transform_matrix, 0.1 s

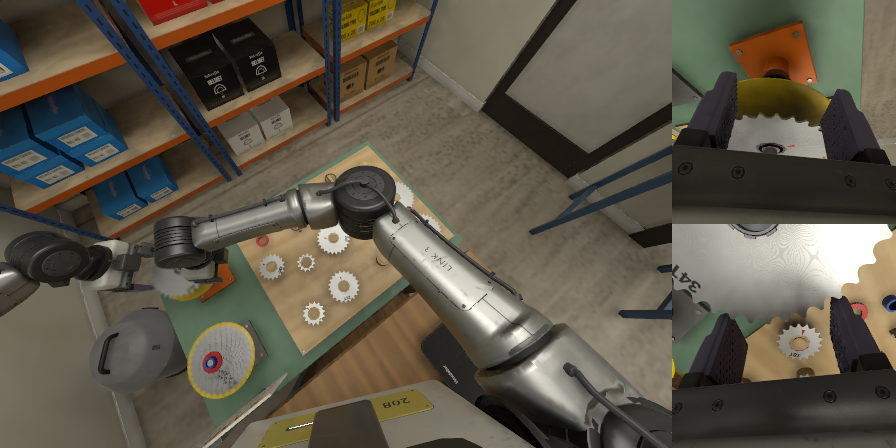R 376 261 141, 1 16 -99, 100 -8 0, 70. L 390 420 142, -1 -17 -99, 100 -9 0, 70. Base. Camera 215 -11 686, 35 -7 -93, -19 -98 0
right matrix: 0.083 0.996 0.012 0.376 0.984 -0.084 0.160 0.261 0.160 -0.001 -0.987 0.141; gripper: 0.070
left matrix: 0.085 0.996 -0.014 0.390 0.982 -0.086 -0.166 0.420 -0.166 0.000 -0.986 0.142; gripper: 0.070
base: 0.000 0.000 0.000

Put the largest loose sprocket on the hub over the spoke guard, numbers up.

right matrix: 0.085 0.996 0.016 0.377 0.982 -0.087 0.170 0.264 0.171 0.001 -0.985 0.139; gripper: 0.068
left matrix: 0.086 0.996 -0.016 0.389 0.981 -0.088 -0.175 0.416 -0.176 0.000 -0.984 0.140; gripper: 0.069
